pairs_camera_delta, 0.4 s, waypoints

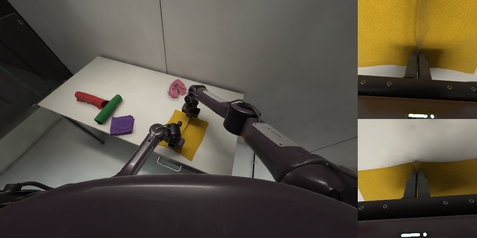R 84 -17 880, 7 40 91, 89 38 -24, 2. L -25 168 766, 0 51 86, 89 38 -23, 2. Base. Head 0 58. Camera 1641, 0 -52 -85

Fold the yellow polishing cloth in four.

R: position x=+0 y=-17 z=-34 rotation rx=-0.1 ry=-0.2 rz=-0.4 grip=+1 | L: position x=-1 y=-17 z=-34 rotation rx=+1.8 ry=+0.9 rz=-0.7 grip=+1 | base forward=+0 left=+0 turn_left=+0.0 | head pan=+0.0 tilt=-0.1
